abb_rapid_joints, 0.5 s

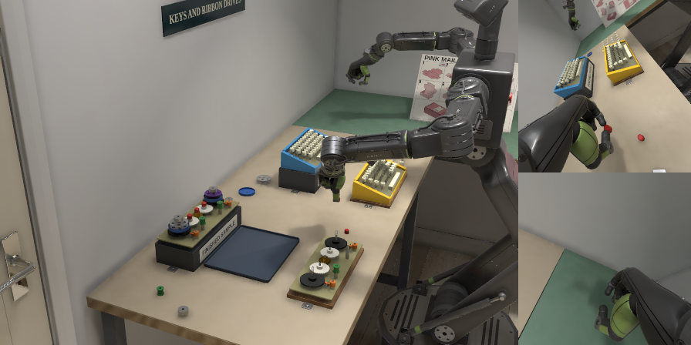R joints 106 75 -107 97 67 -60 48, 523 -458 999, 0 0 -100, 94 -33 0, 9, tips 17 30 106, 18 65 108, 6 43 74, -10 40 66, -22 39 59. L joints 70 93 -84 91 130 -70 -88, 343 457 919, 0 -2 -100, -27 96 -2, 2, tips 17 -34 107, 18 -57 108, 6 -44 67, -10 -42 60, -22 -40 55. Torso joints 425. Base. Camera -46 1935 1687, 36 -84 -41, -92 -39 0
T_ROB_R: MoveAbsJ [105.8,75.4,-107.1,96.7,67.1,-60.3,47.6], vmax, fine, tool0;
T_ROB_R: g_MoveTo 9.1;
T_ROB_R: Set_thumb [17.0,29.8,106.4];
T_ROB_R: Set_index [17.6,64.6,107.6];
T_ROB_R: Set_middle [5.8,43.4,74.3];
T_ROB_R: Set_ring [-10.1,39.9,66.2];
T_ROB_R: Set_little [-21.6,39.0,59.2];
T_ROB_L: MoveAbsJ [69.9,93.0,-84.0,91.4,130.3,-70.3,-87.8], vmax, fine, tool0;
T_ROB_L: g_MoveTo 2.1;
T_ROB_L: Set_thumb [17.2,-33.5,106.7];
T_ROB_L: Set_index [18.4,-56.8,108.1];
T_ROB_L: Set_middle [6.5,-44.4,67.1];
T_ROB_L: Set_ring [-9.6,-41.5,60.3];
T_ROB_L: Set_little [-21.7,-40.0,54.7];
Set_torso [424.8];
Set_base [0.0,0.0,0.0];

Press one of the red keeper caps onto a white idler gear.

T_ROB_R: g_MoveTo 9.2;
T_ROB_R: Set_index [17.7,65.0,107.7];
T_ROB_R: Set_middle [5.7,43.5,74.5];
T_ROB_R: Set_ring [-10.2,40.6,65.4];
T_ROB_R: Set_little [-20.8,39.5,58.8];
T_ROB_L: MoveAbsJ [68.2,94.6,-83.0,69.9,135.9,-78.5,-96.7], vmax, fine, tool0;
T_ROB_L: g_MoveTo 0.0;
T_ROB_L: Set_thumb [17.2,-35.6,105.4];
T_ROB_L: Set_index [19.4,-52.9,105.9];
T_ROB_L: Set_middle [6.5,-44.4,67.3];
T_ROB_L: Set_ring [-9.8,-41.1,59.8];
T_ROB_L: Set_little [-21.5,-40.0,54.8];
Set_base [0.1,0.0,0.0];
